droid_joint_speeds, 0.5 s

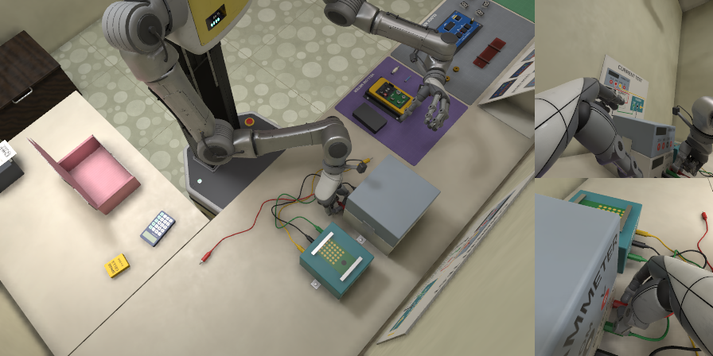R joints 20 5 -36 84 -12 -101 149, 605 -141 33, 44 19 -88, -19 -93 -30, 0, tips 18 40 122, 19 61 123, 7 49 68, -11 47 60. L joints 27 19 5 60 117 -77 -50, 650 157 167, -10 -95 -30, -68 29 -67, 104, tips 9 10 133, 25 -112 135, 6 -113 135, -11 -113 131. Torso joints 865. Camera 758 -590 1234, -30 30 -91, 81 59 -7

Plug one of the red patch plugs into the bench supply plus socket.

[0.03, 0.00, 0.01, -0.04, 0.01, 0.02, 0.00, 1.00, 0.000, 0.000, 0.000, 0.000, 0.000, 0.000, 0.000, 0.000, 0.000, 0.000, 0.000, 0.000, 0.01, 0.00, 0.00, -0.01, 0.00, 0.00, -0.01, 0.00, 0.000, 0.000, 0.000, 0.000, 0.000, 0.000, 0.000, 0.000, 0.000, 0.000, 0.000, 0.000, 0.000]
